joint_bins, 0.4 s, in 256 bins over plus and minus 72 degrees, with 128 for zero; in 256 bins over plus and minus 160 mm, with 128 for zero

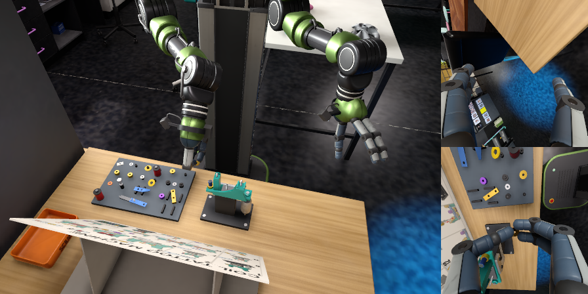R joints -37 0 94 -30 -61 -134, 474 1 952, 6 -1 -100, -100 4 -7, 1, tips 0 -10 129, 12 7 130, -12 11 131. L joints 29 -16 118 0 -97 0, 413 403 1009, 61 33 -72, -63 -34 -70, 126, tips 0 75 145, 12 -74 147, -12 -74 147. Torso joints 816. Base. Camera 952 165 1533, -68 -13 -72, -20 98 1

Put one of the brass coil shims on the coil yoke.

118 161 99 112 88 170 1 128 128 128 128 128 128 128 128 128 128 128 128 128 128 128 255 128 128 128 128 128 128 128 128 128 128 128 128 128
